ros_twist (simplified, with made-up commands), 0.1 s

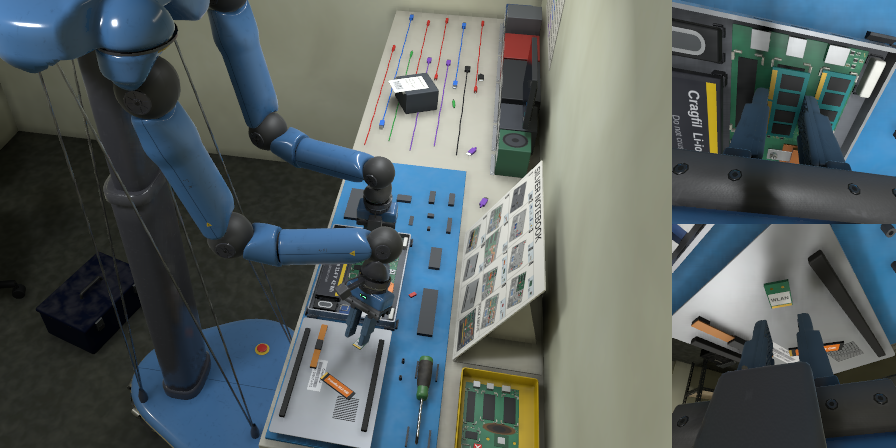R 467 -251 72, -18 -33 -93, 88 -47 0, 26. L 458 69 46, 0 0 -100, 100 0 0, 30. Base. Camera 624 -1194 1259, -15 73 -67, 98 20 -1

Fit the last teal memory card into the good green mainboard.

right_twist: {linear: {x: 0.000, y: 0.000, z: 0.000}, angular: {x: 0.00, y: 0.00, z: 0.00}}
right_gripper: {position: 0.026}
left_twist: {linear: {x: 0.003, y: -0.001, z: -0.014}, angular: {x: 0.00, y: 0.00, z: 0.00}}
left_gripper: {position: 0.027}
cmd_vel: {linear: {x: 0.000, y: 0.000}, angular: {z: 0.00}}
